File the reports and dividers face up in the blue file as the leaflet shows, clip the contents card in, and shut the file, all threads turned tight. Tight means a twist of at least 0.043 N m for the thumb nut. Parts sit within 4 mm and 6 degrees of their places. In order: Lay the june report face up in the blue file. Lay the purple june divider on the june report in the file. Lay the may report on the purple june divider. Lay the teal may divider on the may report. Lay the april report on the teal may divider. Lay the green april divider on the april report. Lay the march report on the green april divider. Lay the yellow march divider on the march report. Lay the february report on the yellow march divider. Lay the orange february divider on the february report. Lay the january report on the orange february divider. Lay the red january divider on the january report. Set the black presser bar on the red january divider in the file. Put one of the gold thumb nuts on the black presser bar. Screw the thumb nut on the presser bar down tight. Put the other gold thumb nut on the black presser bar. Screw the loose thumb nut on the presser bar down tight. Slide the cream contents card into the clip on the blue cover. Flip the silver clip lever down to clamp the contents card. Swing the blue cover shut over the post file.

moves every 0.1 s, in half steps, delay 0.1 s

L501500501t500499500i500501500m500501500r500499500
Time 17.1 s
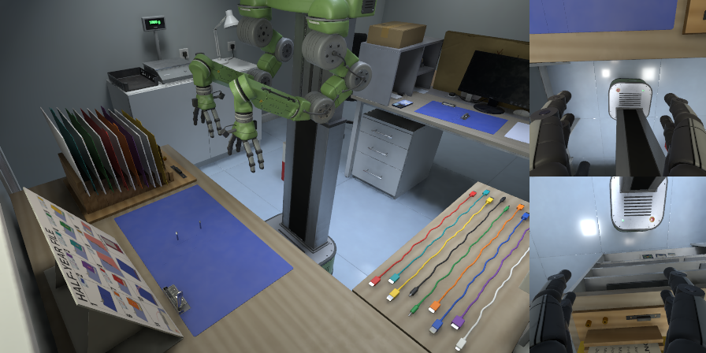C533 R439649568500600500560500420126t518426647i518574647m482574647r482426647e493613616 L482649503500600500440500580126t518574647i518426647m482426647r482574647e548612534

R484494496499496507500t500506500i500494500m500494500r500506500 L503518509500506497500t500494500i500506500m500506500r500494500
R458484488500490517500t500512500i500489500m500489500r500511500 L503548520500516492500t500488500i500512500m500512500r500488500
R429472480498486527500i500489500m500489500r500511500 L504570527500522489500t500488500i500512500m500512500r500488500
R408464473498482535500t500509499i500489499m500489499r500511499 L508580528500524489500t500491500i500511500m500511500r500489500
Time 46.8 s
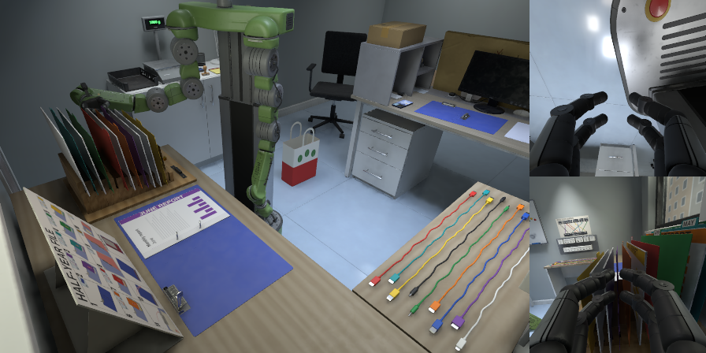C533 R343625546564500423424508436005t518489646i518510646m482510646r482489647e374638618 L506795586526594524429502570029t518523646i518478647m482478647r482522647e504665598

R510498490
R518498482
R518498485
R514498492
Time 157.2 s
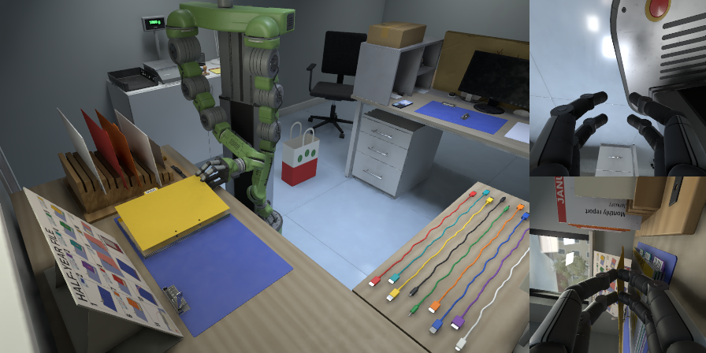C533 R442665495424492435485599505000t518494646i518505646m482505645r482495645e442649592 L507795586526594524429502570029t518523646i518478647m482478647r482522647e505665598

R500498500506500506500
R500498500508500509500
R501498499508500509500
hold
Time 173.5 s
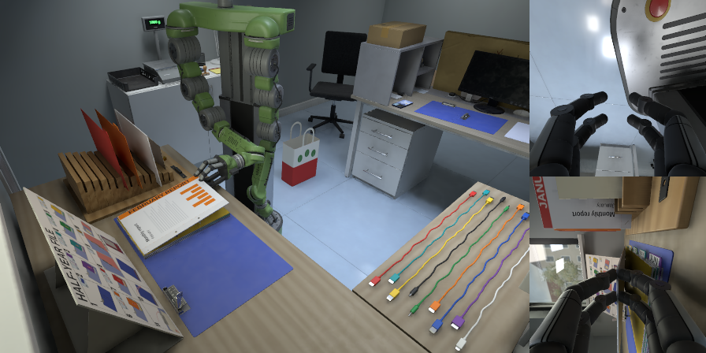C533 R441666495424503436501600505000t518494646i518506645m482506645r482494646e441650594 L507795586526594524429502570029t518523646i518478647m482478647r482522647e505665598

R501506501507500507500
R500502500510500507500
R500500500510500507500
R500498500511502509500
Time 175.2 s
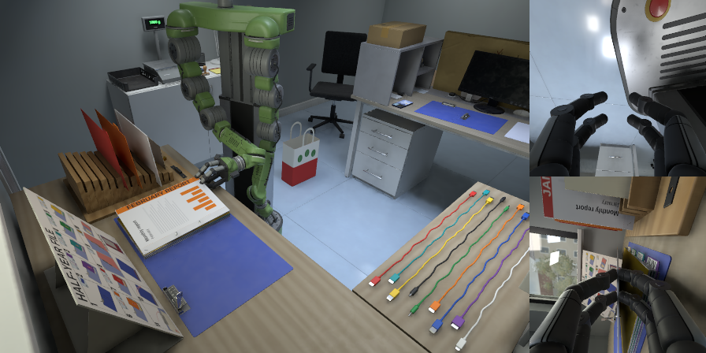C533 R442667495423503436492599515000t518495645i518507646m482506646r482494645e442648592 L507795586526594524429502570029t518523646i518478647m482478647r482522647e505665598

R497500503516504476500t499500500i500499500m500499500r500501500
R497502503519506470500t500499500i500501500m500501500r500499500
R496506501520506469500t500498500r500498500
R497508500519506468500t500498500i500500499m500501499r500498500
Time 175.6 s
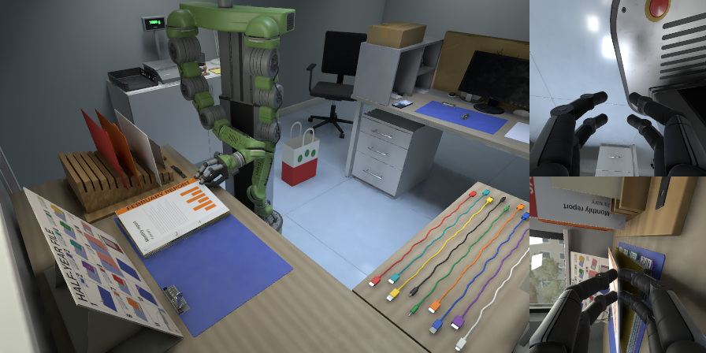C533 R442668495423520439506597524000t518493646i518509647m482508647r482493646e441648592 L507795586526594524429502570029t518523646i518478647m482478647r482522647e505665598

R497508500519504470500t500501500i500497499m500498499r500501500
R499504501510502482500t500495500i500503499m500504499r500496500
R499500501504502493500t500494500i500505499m500506500r500494500
Rt500493500i500506499m500508500r500492500
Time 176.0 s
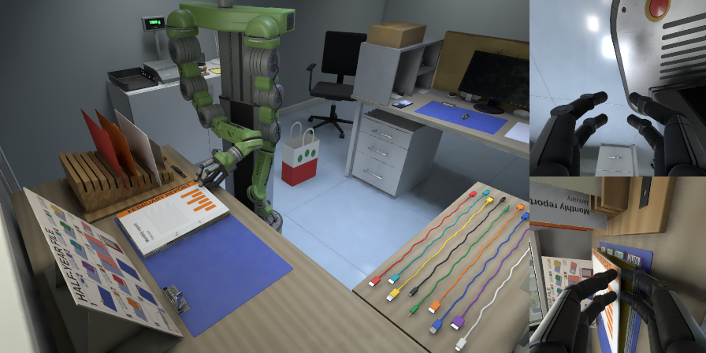C533 R441670495427541445525590534003t518492646i518511647m482510646r482491646e440646591 L507795586526594524429502570029t518523646i518478647m482478647r482522647e505665598

Ri500505500m500505501r500495501
Rr500498501
R501500504
R504500507r500501500
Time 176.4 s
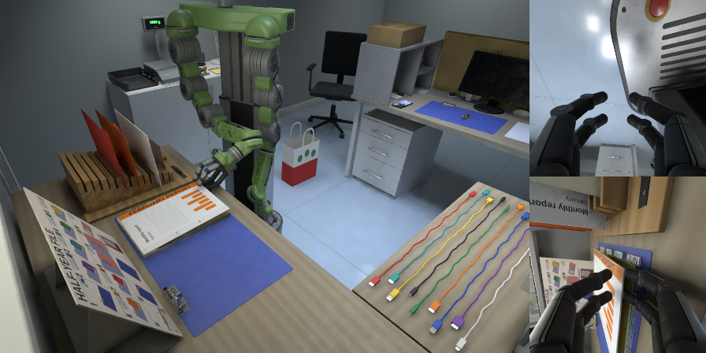C533 R441670495427542446526590535017t518485646i518518646m482514646r482484647e440645590 L507795586526594524429502570029t518523646i518478647m482478647r482522647e505665598

R508500511i500499500
R517494517i500498500m500503501
R521490521i500497500m500501501
R515494516i500498500m500499500
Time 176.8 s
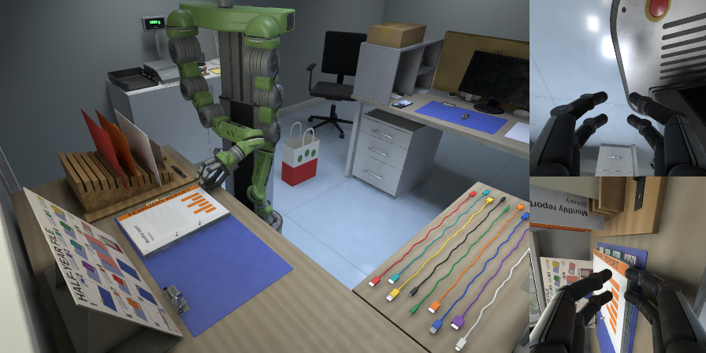C533 R444670497427542446526590535017t518485646i518518646m482517647r482484647e441645591 L507795586526594524429502570029t518523646i518478647m482478647r482522647e505665598

hold
hold
hold
R479476490496494507500
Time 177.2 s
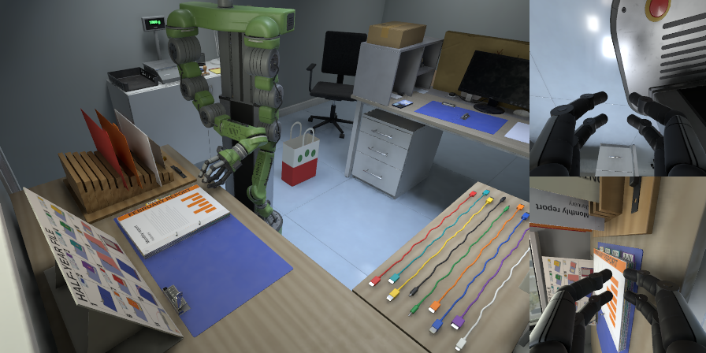C533 R446669499427542446526590535015t518485646i518516646m482516647r482484647e442645592 L507795586526594524429502570029t518523646i518478647m482478647r482522647e505665598

R459448479490490515500
R448430470487486521500
R444420466487484524500
R444414466484482527500
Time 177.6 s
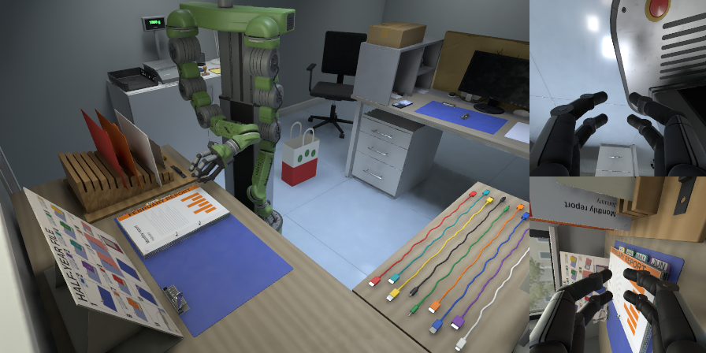C533 R437658493428530437513594530015t518485646i518516646m482516647r482484647e438647594 L507795586526594524429502570029t518523646i518478647m482478647r482522647e505665598

R445412467483482528500
R449410469484482530500
R452406469484482530500t500501501i500498501m500497500r500503500
R455406471483480528500t500502499i500495498m500494498r500506498
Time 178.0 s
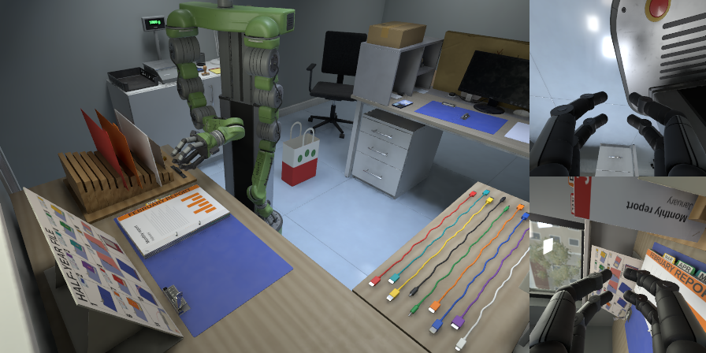C533 R426638485433508426490597520015t518485646i518516646m482516647r482484647e431650596 L507795586526594524429502570029t518523646i518478647m482478647r482522647e505665598

R458406477481480530500t500512495i500482492m500481492r500519492
R463408480481480530500t500503499i500495498m500496498r500504498
R466408480483480531500t500509497i500487495m500487495r500513495
R470410484484480530500t500496503i500507504m500506503r500493503
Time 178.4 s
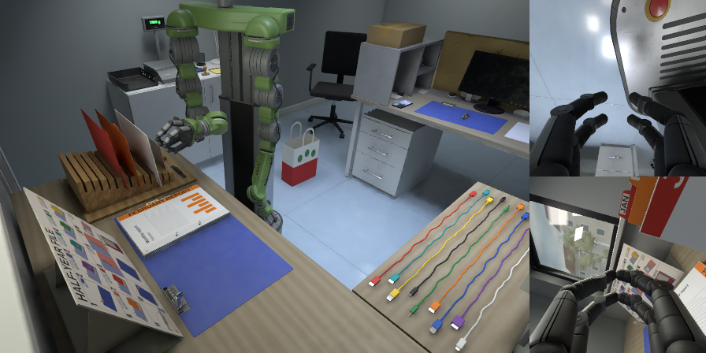C533 R418618479445486418467594505000t518491644i518506643m482507644r482493644e425651598 L507795586526594524429502570029t518523646i518478647m482478647r482522647e505665598

R475412489483480528500r500494503
R479414493481478530500
R480416494483478531500t500498501
R483420500483480531500
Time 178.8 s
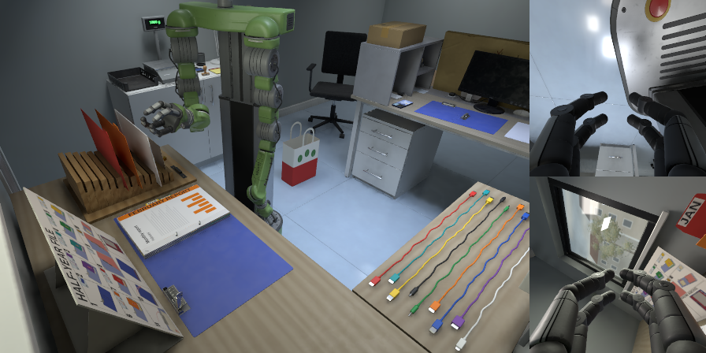C533 R413599476463466414448585488007t518488646i518511646m482512646r482488646e419651599 L507795586526594524429502570029t518523646i518478647m482478647r482522647e505665598

R486424503484480530500
R487428507484480530500
R487434510484480530500
R484442515488478531500
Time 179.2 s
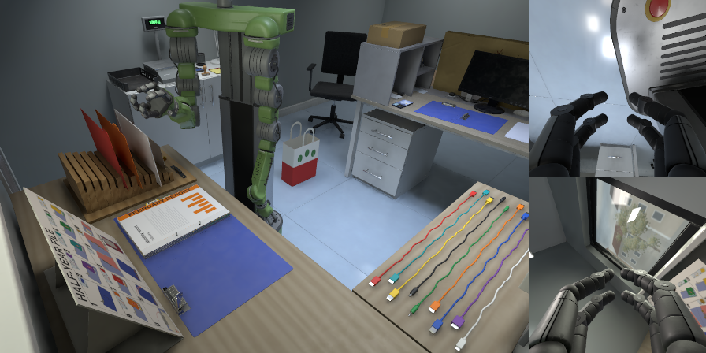C533 R411582476485450415434569471008t518488647i518512646m482512646r482488647e414649598 L507795586526594524429502570029t518523646i518478647m482478647r482522647e505665598

R479454521493478532500t500501500r500501500
R473464530498480533500t500504498i500494498m500494498r500506498
R469478534504480533500t500501500i500499500m500499500r500502500e473438538 Le501500501
R463488537508482534500t500504499i500494498m500494498r500506498e473458530
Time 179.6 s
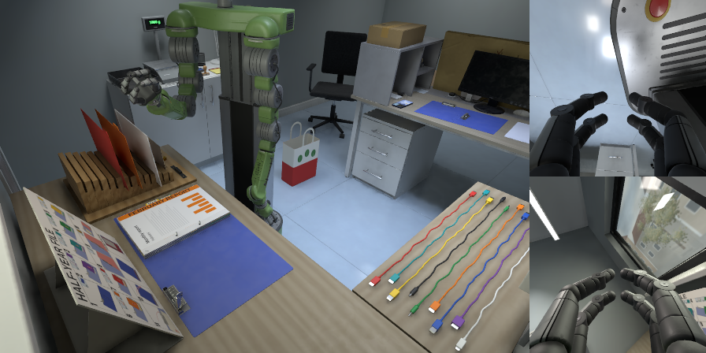C533 R407574481510447416425552458004t518490646i518510646m482510646r482490646e408639603 L506795586526594524429502570029t518523646i518478647m482478647r482522647e505665598

R459498538511482534500t500499501i500502501m500501501r500498501e473480515
R455506539511482534500e470496507
R449512545513482533500m500503501r500497501e466504497
R439516555513484533500e463508497
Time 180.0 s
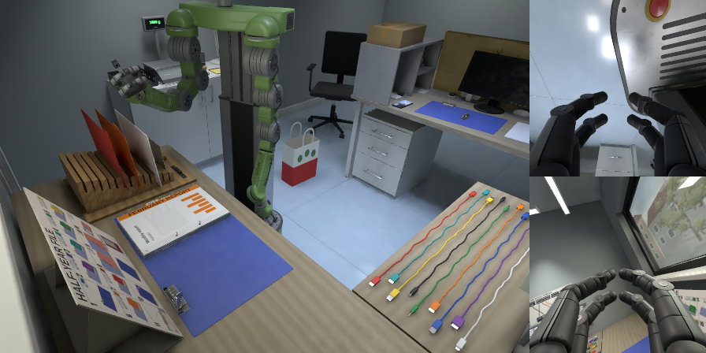C533 R398574489533459415420536452004t518490646i518510646m482509646r482490646e402633607 L506795586526594524429502570029t518523646i518478647m482478647r482522647e504665598

R432522565513486533500e458506500 Le500500497
R426526570511488528500
R425528572510490524500
R423532573508492520500
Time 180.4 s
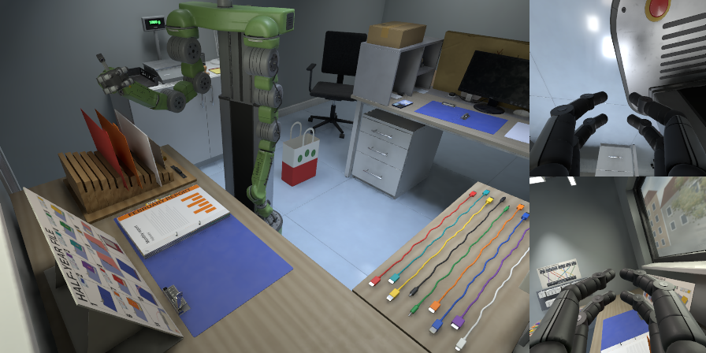C533 R383580503547476415418524447005t518489647i518511646m482511646r482489647e394635608 L506795586526594524429502570029t518523646i518478647m482478647r482522647e505665598

R425530572506494517500
R425530572506496514500
R426530573506496514500
R426530573504496513500
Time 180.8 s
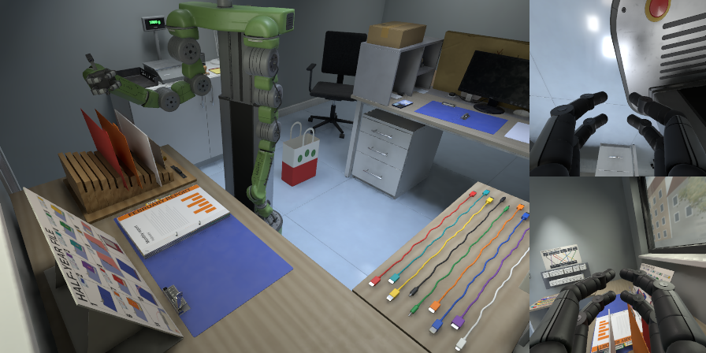C533 R366588518552486416418517446006t518489647i518511646m482511646r482489647e387634612 L506795586526594524429502570029t518523646i518478647m482478647r482522647e504665598

R425530572504498513500
R423530570504498513500
R425534569504496513500
R432546562504494513500
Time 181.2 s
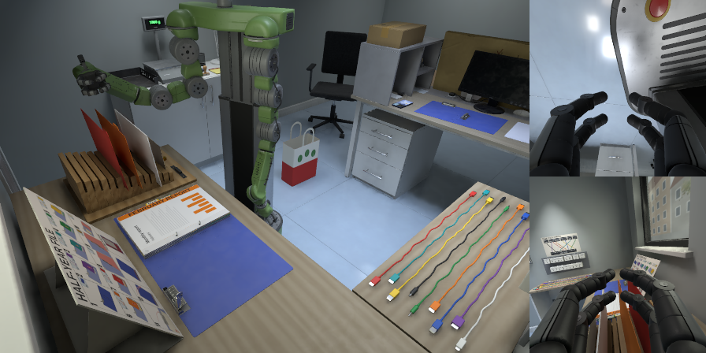C533 R350595534554494416417512445006t518489647i518511646m482511646r482489647e379633615 L506795586526594524429502570029t518523646i518478647m482478647r482522647e504665598

R439562552504492510500
R459582532501488507500
R479594510500486506500
R497588494500488503500
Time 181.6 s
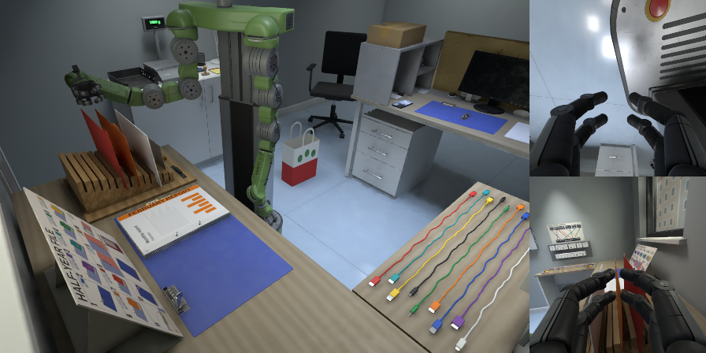C533 R338611543560499420420508440006t518489647i518511646m482511646r482489647e371633617 L506795586526594524429502570029t518523646i518478647m482478647r482522647e504665598

R507570487501490501500
R509540492
hold
hold
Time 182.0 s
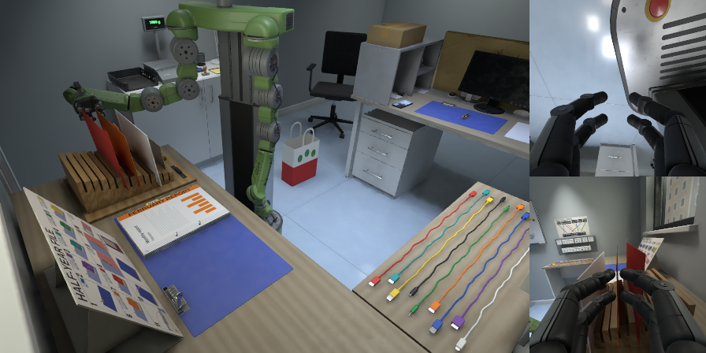C533 R339623541564500423424507436006t518489647i518511646m482511646r482489647e370636616 L506795586526594524429502570029t518523646i518478647m482478647r482522647e504665598

hold
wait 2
R503498500
R504498499
hold
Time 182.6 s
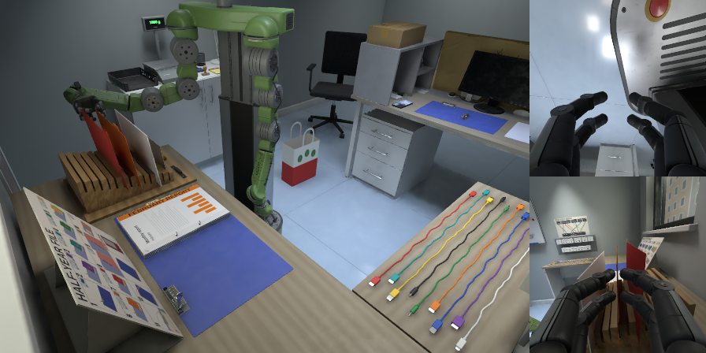C533 R339623541564500423424507436006t518489647i518511646m482511646r482489647e370636616 L506795586526594524429502570029t518523646i518478647m482478647r482522647e504665598

R504498501
hold
hold
R510500493
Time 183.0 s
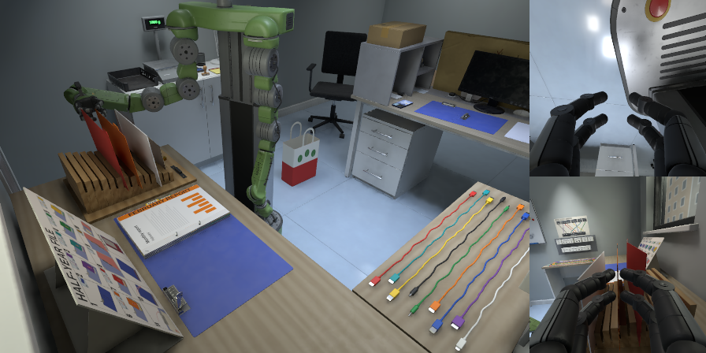C533 R339623541564500423424507436006t518489647i518511646m482511646r482489647e370636616 L506795586526594524429502570029t518523646i518478647m482478647r482522647e504665598

R518502485
R517500486
R511498492
R509498494
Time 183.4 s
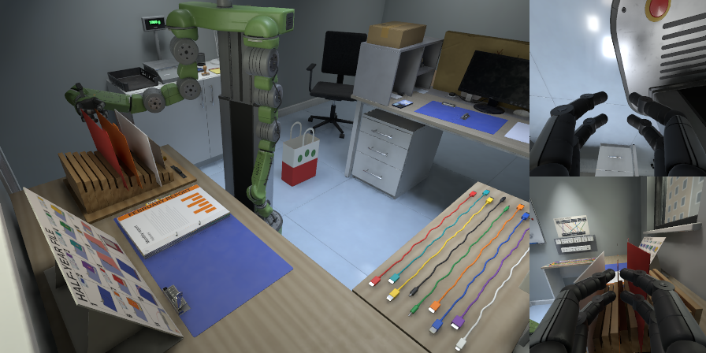C533 R342623539564500423424507436006t518489647i518511646m482511646r482489647e371637615 L506795586526594524429502570029t518523646i518478647m482478647r482522647e504665598

R506500494t500503500i500498500m500498500r500503500
R504500496t500505500i500495500m500496500r500505500
R506498497t500505500
Rt500504500i500495500m500496500r500505500
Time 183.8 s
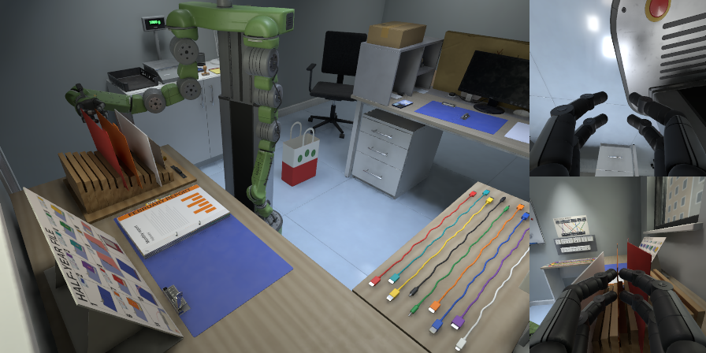C533 R342624537564500423424507436000t518492647i518509647m482509646r482492647e372637615 L506795586526594524429502570029t518523646i518478647m482478647r482522647e504665598

Rt500501500i500499500m500499500r500501500
Rt500511494i500484492m500485492r500516492
Rt500521487i500470481m500471482r500529481
R501494501t500528481i500462471m500463472r500538471
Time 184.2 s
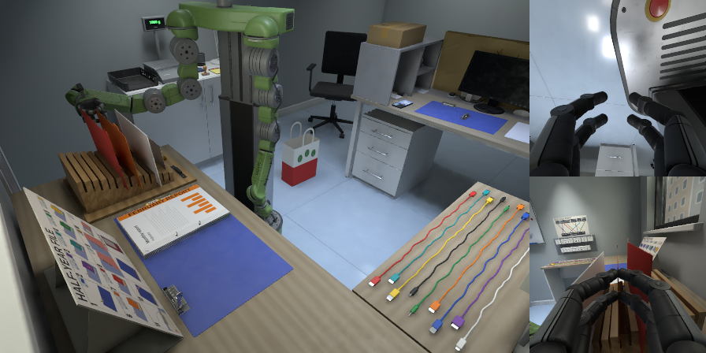C533 R343624537564500423424507436000t518494646i518507646m482507646r482494646e372637615 L506795586526594524429502570029t518523646i518478647m482478647r482522647e504665598

R497472503i500463472m500464474r500536473
R494446503t500525483i500463473r500535474
R494420503497500500500m500465475
R497402497494500497500r500535475e484462493 Le501500501
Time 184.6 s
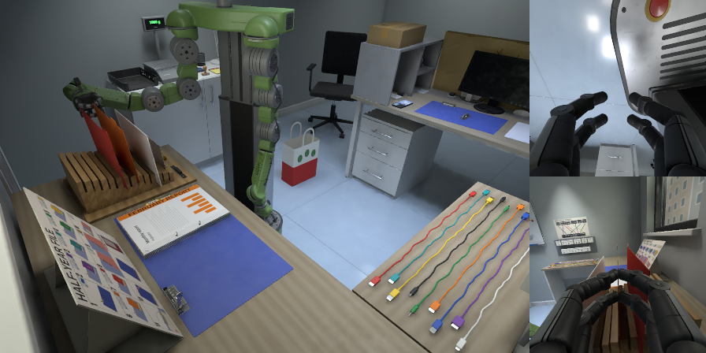C533 R342616538564500423424507436000t518496645i518506646m482506645r482495645e371635614 L506795586526594524429502570029t518523646i518478647m482478647r482522647e504665598

R506394486492500494500
R516394476490502490500
R524398470489504489500
R533404462489504486500
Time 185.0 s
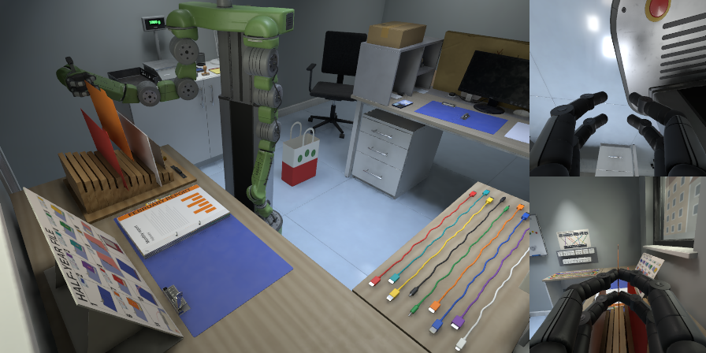C533 R343594534564493423424508436000t518496645i518506646m482506645r482495645e368628612 L506795586526594524429502570029t518523646i518478647m482478647r482522647e505665598

R548422452489506483500
R565442444489510477500
R578462437492514474500
R584474434493516473500
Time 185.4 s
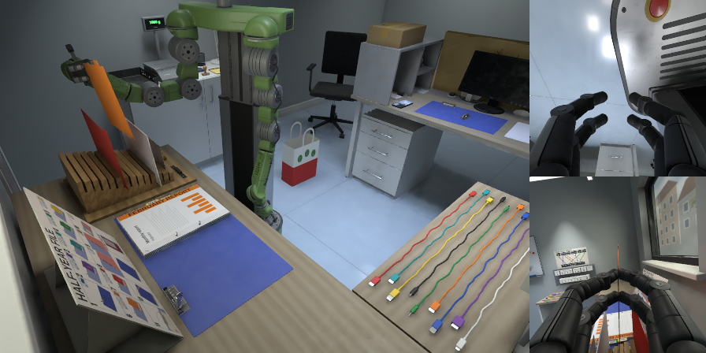C533 R353578522558479421422514439000t518496645i518506646m482506645r482495645e373627608 L506795586526594524429502570029t518523646i518478647m482478647r482522647e505665598

R585480433493516470500
R585484430492516469500
R585486430492516469500e569518507
R582488430493518467500e562512509
